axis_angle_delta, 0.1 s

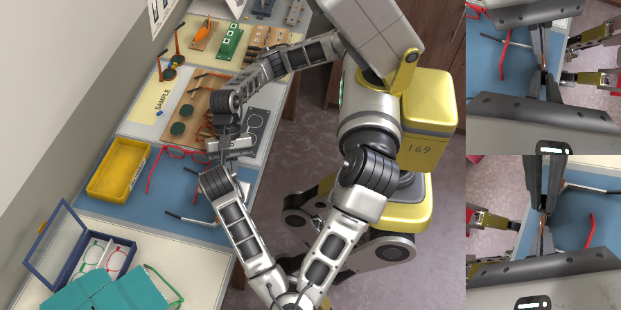R 332 98 33, -20 53 -82, 93 37 1, 2. L 327 146 61, -4 -51 -86, -100 9 0, 12. Base. Camera 202 827 1040, 11 -63 -77, -98 -18 1

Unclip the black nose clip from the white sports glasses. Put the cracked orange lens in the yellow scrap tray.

right position: 0.0 -0.1 -1.7; rotation: -0.94 0.16 -0.30 1.1; gripper: 0.0
left position: 0.2 0.2 1.1; rotation: -0.20 0.98 -0.02 0.3; gripper: 0.0
base: 0.0 0.0 0.0
